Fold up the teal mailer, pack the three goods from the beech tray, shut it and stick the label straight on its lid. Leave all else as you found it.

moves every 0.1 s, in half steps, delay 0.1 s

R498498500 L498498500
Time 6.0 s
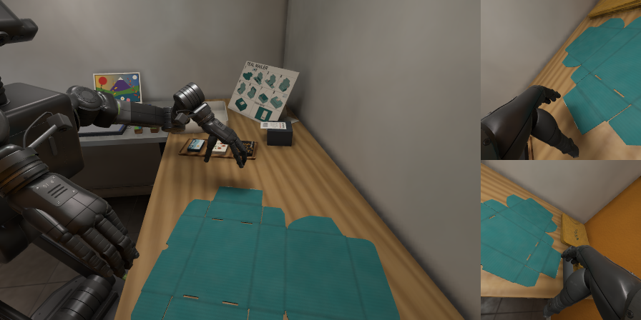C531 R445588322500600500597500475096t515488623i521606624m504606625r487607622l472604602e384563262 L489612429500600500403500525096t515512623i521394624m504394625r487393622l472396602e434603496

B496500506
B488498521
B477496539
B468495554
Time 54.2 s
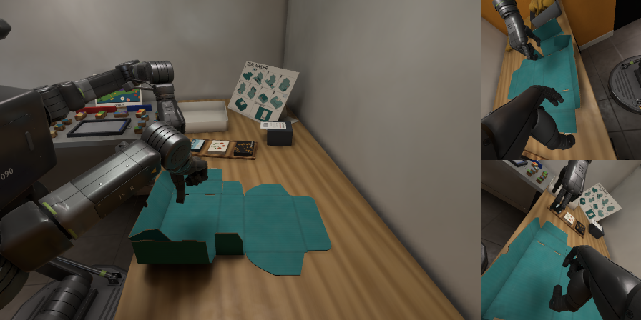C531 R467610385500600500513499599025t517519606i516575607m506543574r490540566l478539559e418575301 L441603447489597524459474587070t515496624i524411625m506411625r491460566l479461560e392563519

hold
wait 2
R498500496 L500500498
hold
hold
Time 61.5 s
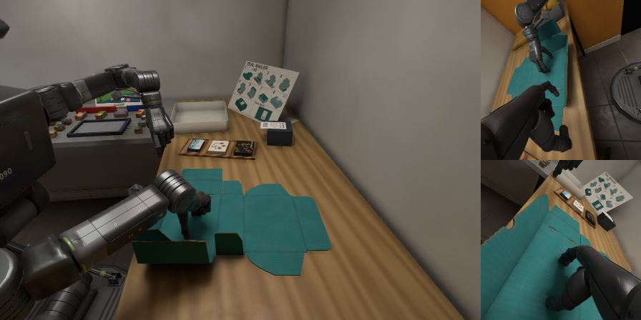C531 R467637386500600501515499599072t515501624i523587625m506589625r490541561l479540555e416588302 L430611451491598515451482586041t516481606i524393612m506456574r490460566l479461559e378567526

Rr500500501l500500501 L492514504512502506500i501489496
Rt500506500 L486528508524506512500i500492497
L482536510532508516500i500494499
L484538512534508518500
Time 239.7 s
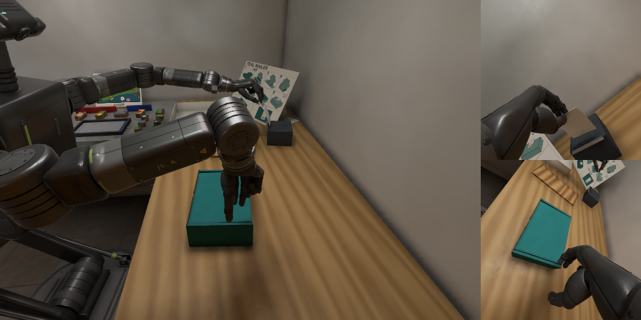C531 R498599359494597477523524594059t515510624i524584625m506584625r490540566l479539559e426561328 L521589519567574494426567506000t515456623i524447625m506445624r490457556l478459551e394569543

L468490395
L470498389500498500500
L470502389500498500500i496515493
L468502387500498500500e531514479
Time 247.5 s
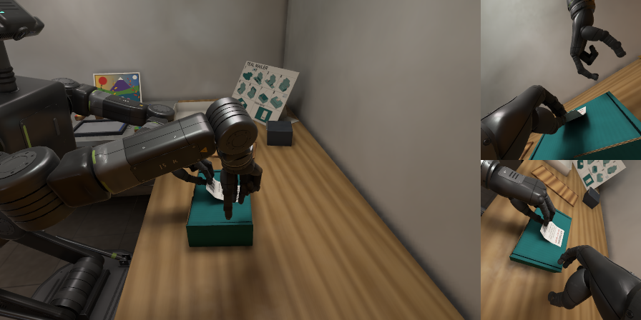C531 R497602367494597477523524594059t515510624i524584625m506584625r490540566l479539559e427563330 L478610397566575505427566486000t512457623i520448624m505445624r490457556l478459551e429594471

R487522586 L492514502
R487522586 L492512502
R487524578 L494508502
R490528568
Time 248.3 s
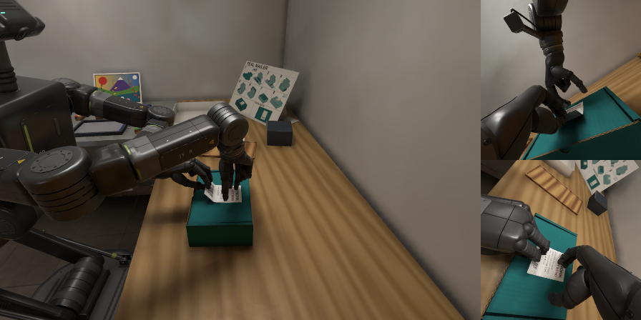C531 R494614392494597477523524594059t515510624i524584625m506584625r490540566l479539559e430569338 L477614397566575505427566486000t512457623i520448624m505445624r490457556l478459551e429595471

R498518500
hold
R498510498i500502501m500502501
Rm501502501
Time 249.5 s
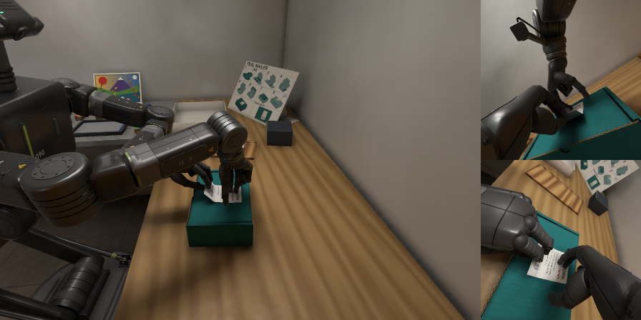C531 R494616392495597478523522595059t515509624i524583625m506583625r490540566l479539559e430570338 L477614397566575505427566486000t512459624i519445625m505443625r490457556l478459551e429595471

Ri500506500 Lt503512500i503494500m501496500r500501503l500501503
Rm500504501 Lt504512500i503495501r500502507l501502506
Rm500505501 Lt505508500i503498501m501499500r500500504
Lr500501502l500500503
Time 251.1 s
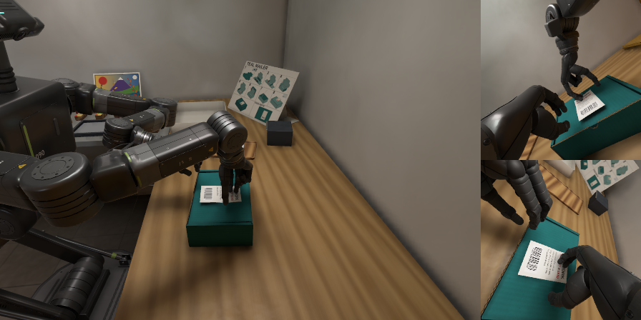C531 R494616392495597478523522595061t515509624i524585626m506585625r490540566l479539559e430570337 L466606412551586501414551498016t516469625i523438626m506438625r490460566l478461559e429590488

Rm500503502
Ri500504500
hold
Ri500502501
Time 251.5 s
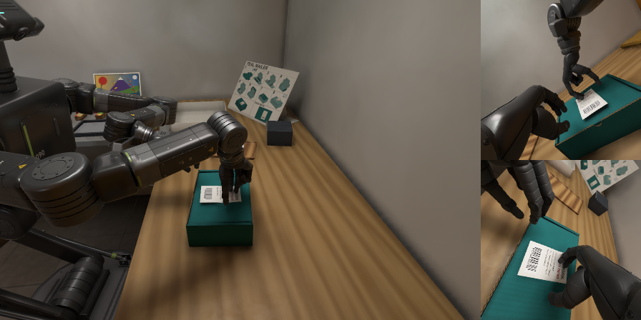C531 R494616392495598478523522595061t515509624i524587625m506584625r490540566l479539559e430570337 L466606412550587501413550498016t516468625i523438626m506438625r490460566l478461559e429590488

R496510498496500502500i500501501m500505501 L500500500
L500502500
R498512498i500501500
Ri500499500m500505501
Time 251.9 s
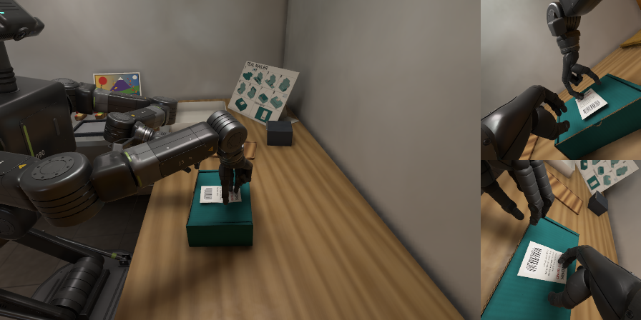C531 R494616392495598478523522595061t515509624i524587626m506584626r490540566l479539559e430570337 L466606412550587501413550498016t516468625i523438626m506438625r490460566l478461559e429591488

hold
hold
R482512497i500499500 L507486530500504506500t499505500i500495500m500495501
R468512497i500498500e491498474 L512474560502508512500t499511500i500489500m500489501
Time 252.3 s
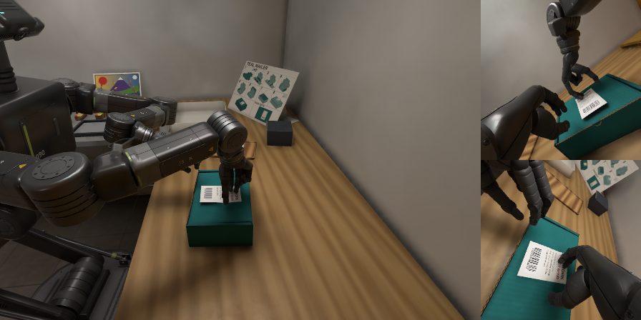C531 R494616392495598479524522595061t515509624i523586625m506584626r490540566l479539559e430570337 L466606413549587501413549499017t515469625i523437626m506437625r490460566l478461559e428590490

R456512496m500506500 L515464579502510514500t500516500i500484500m500484500
R454510496 L513464577502510514500t500518500i500482500m500483500e477474585
R454510496i501499500m501505500 L515466577500510514500e471474583
R456510494m502503501 L517466577499510516500m500493500
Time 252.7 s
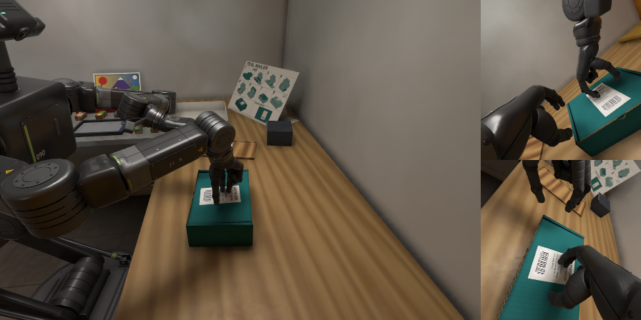C531 R486617392496597478524522595061t515509624i523584625m505587625r490540566l479539559e427570329 L470599429540592498408540505055t515488625i523418626m506418626r490460566l478461559e424585507

R456508496 L515468577501510516500
R456508496 L515466575502510514500
R456508496m502502502 L515466577502510514500
R458502497m502501502 L516468571500508514500
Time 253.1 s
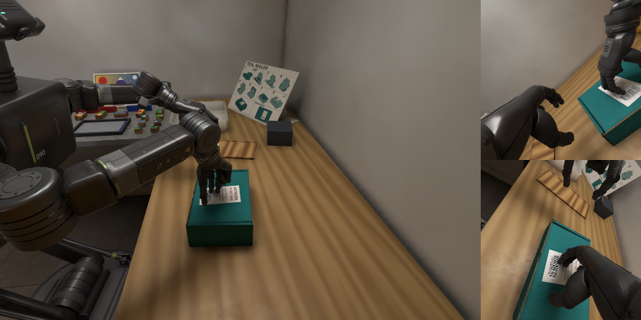C531 R479617392496597478524523594061t515509624i524584625m506586625r490540566l479539559e424570324 L473593444529595497405530512060t515491625i523416626m507415626r490460566l478461559e417582521

R470482495 L510478546500506508500
R484456491
R495436472m500499500e492466490
R498432446m499498499e483466475
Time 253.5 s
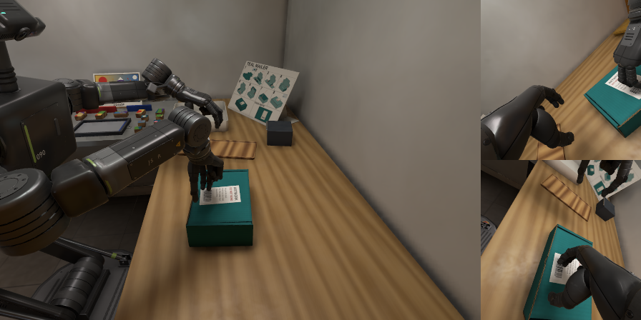C531 R475610390494597477523524594061t515509624i524584625m507587627r490540566l479539559e423566321 L474591450526597496405526515060t515491625i523416626m507415625r490460566l478461559e414580525

R501442416m499497499e475478463
R502454400e468488455
R504460392e466490455
R504462392e469492461
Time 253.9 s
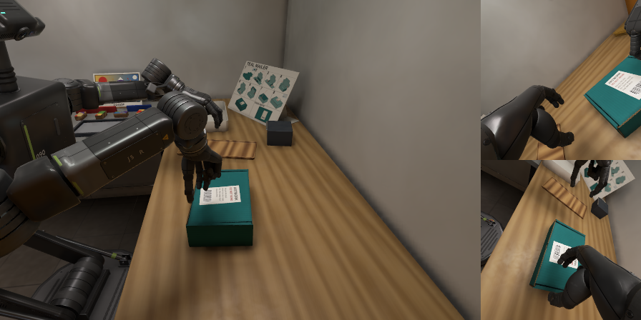C531 R476600371494597477523524594060t515509624i524584625m507584626r490540566l479539559e416563312 L474591449526596496405526515060t515491625i523416626m507415625r490460566l478461559e414580525

R504460394e471488467
R504462394
R502460396
R501464402
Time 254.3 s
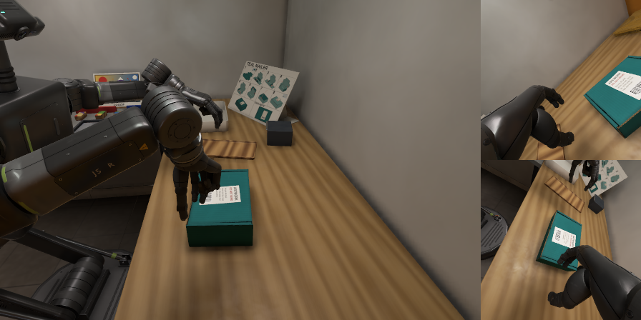C531 R477592349494597477523524594060t515509624i524584625m507584626r490540566l479539559e410561306 L474591449526596496405526515060t515491625i523416626m507415625r490460566l478461559e414580525

R500476436
R499490476
hold
hold
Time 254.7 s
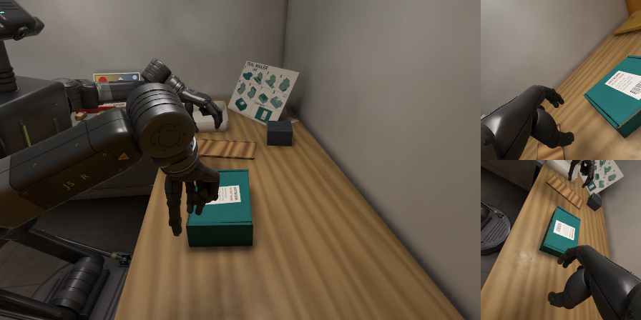C531 R477590341494597477523524594060t515509624i524584625m507584626r490540566l479539559e409560304 L474591449526596496405526515060t515491625i523416626m507415625r490460566l478461559e414580525

hold
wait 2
R498498504
hold
hold
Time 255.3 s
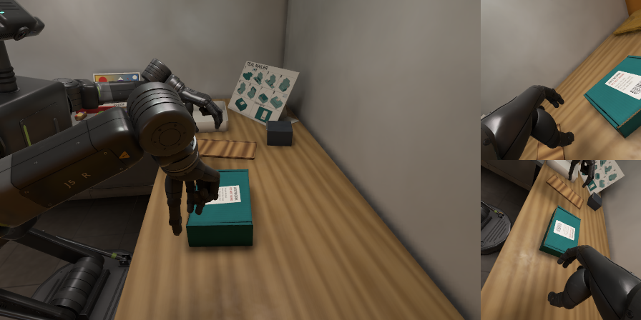C531 R477590341494597477523524594060t515509624i524584625m507584626r490540566l479539559e409560304 L474591449526596496405526515060t515491625i523416626m507415625r490460566l478461559e414580525

hold
hold
hold
hold
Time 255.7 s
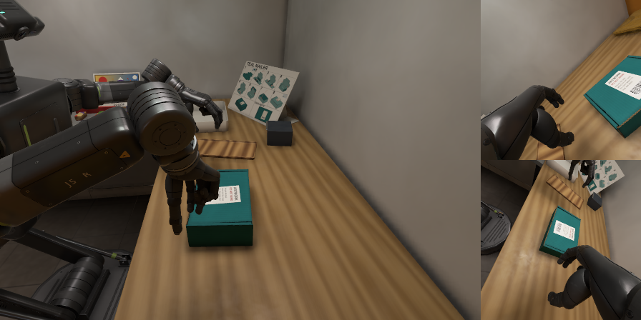C531 R477590341494597477523524594060t515509624i524584625m507584626r490540566l479539559e409560304 L474591449526596496405526515060t515491625i523416626m507415625r490460566l478461559e414580525

hold
hold
hold
hold
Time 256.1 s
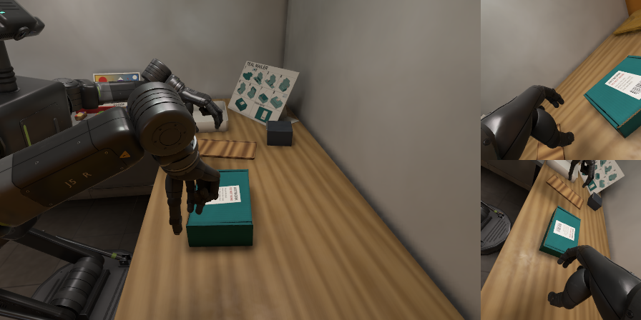C531 R477590341494597477523524594060t515509624i524584625m507584626r490540566l479539559e409560304 L474591449526596496405526515060t515491625i523416626m507415625r490460566l478461559e414580525

done
